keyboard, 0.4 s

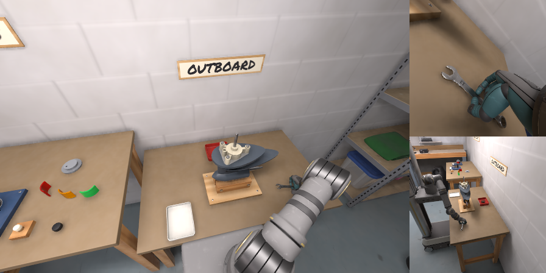R 470 817 451, 0 100 0, 8 0 100, 3, tips 15 27 90, 15 48 92, 6 36 55. Base. Head -12 44. Camera 817, 0 69 72, 100 0 0

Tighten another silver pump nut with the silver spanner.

> r23 x3 middle 0 0 -1
